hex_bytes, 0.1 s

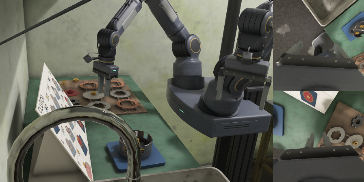R -109 475 1177, -6 100 -6, -69 0 72, 30. L 318 331 813, 0 100 0, -88 0 48, 110. Base. Camera 611, 2 37 93, 100 -6 0

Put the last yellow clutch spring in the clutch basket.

7D292E80D7F0823866BA1800800800800800800000800800800
